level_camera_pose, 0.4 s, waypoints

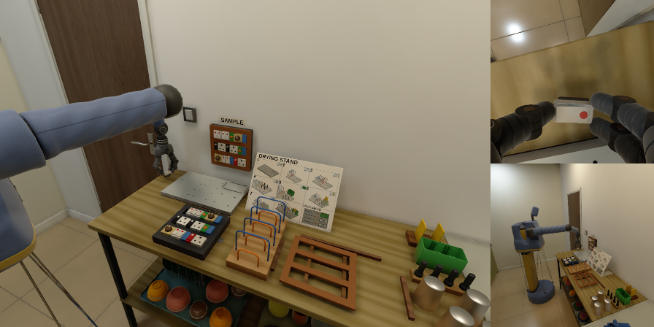R -452 675 1220, -1 100 0, 64 1 77, 38, tips 0 -30 176, 15 30 178, -15 31 178. Base. Camera 738, 1 45 89, 100 -2 0
R387669555499600500564501577038t500500500i500500500m500500500 B500500500

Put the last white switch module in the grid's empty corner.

R398659536499600499559501581023t500520493i500483495m500484495
